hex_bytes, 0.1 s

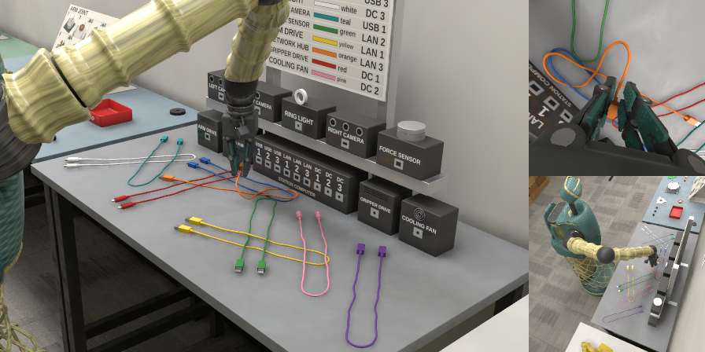R -50 672 1627, 1 100 9, -99 -1 16, 15. Camera 751, 1 39 92, 100 -1 0

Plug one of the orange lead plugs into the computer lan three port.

84872D7F482980995BFF5
